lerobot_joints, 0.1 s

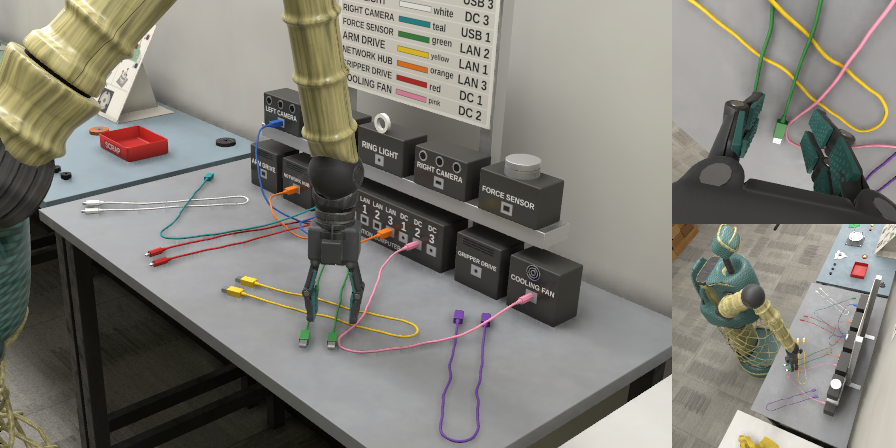R joints 140 14 -9 126 -31 -18 157, 544 -368 47, -7 -6 -100, 61 -79 0, 56. Torso joints 645. Camera -379 -1265 751, 66 64 -39, 70 -71 1
{"j1.pos": 140.4, "j2.pos": 13.7, "j3.pos": -9.2, "j4.pos": 126.4, "j5.pos": -31.3, "j6.pos": -17.8, "j7.pos": 156.7, "grip.pos": 50, "t1.pos": 644.7}

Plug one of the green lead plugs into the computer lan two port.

{"j1.pos": 140.2, "j2.pos": 13.6, "j3.pos": -9.3, "j4.pos": 126.4, "j5.pos": -31.3, "j6.pos": -17.6, "j7.pos": 156.2, "grip.pos": 50, "t1.pos": 644.0}
